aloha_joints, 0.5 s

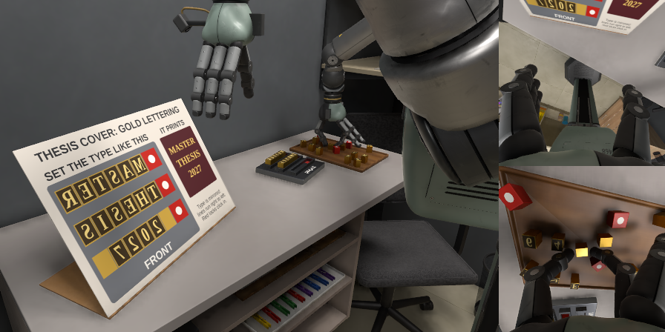R joints -21 115 -21 90 -50 24 -77, 350 -662 881, -7 0 -100, -99 10 7, 24, tips 0 -22 145, 23 103 129, 0 20 147, -23 101 131. L joints 145 20 -108 113 -71 48 -87, 408 51 1179, 0 0 -100, 0 -100 0, 126, tips 0 76 145, 23 -74 147, 0 -74 147, -23 -74 147. Torso joints 719. Base. Camera 147 613 1316, 35 -85 -39, -92 -38 1
[2.532, 0.346, -1.889, 1.972, -1.231, 0.837, -1.516, 1.00, 0.000, 0.076, 0.145, 0.023, -0.074, 0.147, 0.000, -0.074, 0.147, -0.023, -0.074, 0.147, -0.371, 2.014, -0.368, 1.562, -0.871, 0.425, -1.340, 0.19, 0.000, -0.022, 0.145, 0.023, 0.103, 0.129, 0.000, 0.020, 0.147, -0.023, 0.101, 0.131, 0.719, 0.000, 0.000, 0.000]

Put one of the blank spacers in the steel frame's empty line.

[2.532, 0.346, -1.889, 1.972, -1.231, 0.837, -1.516, 1.00, 0.000, 0.076, 0.145, 0.023, -0.074, 0.147, 0.000, -0.074, 0.147, -0.023, -0.074, 0.147, -0.372, 2.013, -0.367, 1.562, -0.870, 0.424, -1.340, 0.11, 0.000, -0.018, 0.145, 0.023, 0.103, 0.129, 0.000, 0.014, 0.147, -0.023, 0.104, 0.128, 0.719, 0.000, 0.000, 0.000]
